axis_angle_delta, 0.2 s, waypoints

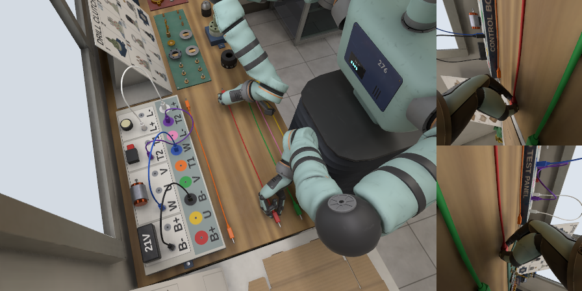R 418 -202 10, 1 -71 -70, 100 1 0, 3, tips 13 29 103, 13 51 105, 6 37 55. L 414 211 10, -1 71 -71, -100 -2 0, 0, tips 13 -31 103, 13 -51 104, 5 -36 57. Base. Camera 589 328 746, -11 -44 -89, -95 30 -3

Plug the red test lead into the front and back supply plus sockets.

right position: 0.0 0.0 0.1; rotation: 0.97 0.26 -0.02 0.3; gripper: 0.0; thumb: 0.0 0.3 0.0; index: 0.0 -0.3 -0.1; middle: 0.0 0.0 -0.1
left position: -0.1 0.0 0.1; rotation: -0.88 0.20 0.44 0.6; gripper: 0.0; thumb: 0.1 -0.6 -0.2; index: 0.2 0.9 -0.3; middle: 0.0 0.0 -0.2
base: 0.0 0.0 0.0
